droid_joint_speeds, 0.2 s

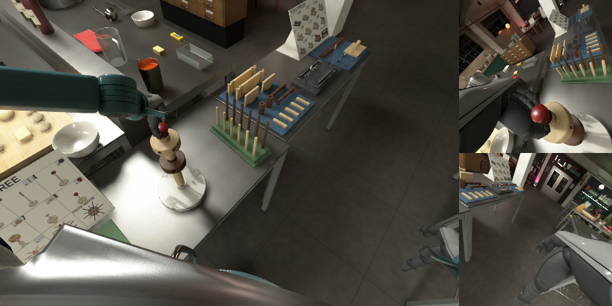R joints -5 76 -40 122 6 -53 104, 329 -378 283, 9 15 -99, 87 -50 0, 96, tips 15 -12 123, 21 106 124, 4 106 125. L joints 85 65 -111 117 36 -63 90, 445 324 382, -1 0 -100, -95 -31 1, 44, tips 15 -17 124, 21 -76 126, 4 -76 126. Torso joints 607. Base. Camera 82 20 855, 56 16 -81, 27 -96 0

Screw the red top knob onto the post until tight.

[0.00, -0.01, 0.00, 0.00, -0.01, 0.00, 0.00, 0.00, 0.000, 0.000, 0.000, 0.000, 0.000, 0.000, 0.000, 0.000, 0.000, -0.15, -0.68, 0.23, -0.31, 0.42, -1.46, 1.73, 0.54, 0.000, 0.000, 0.000, 0.000, 0.000, 0.000, 0.000, 0.000, 0.000, 0.004, 0.000, 0.000, 0.00]
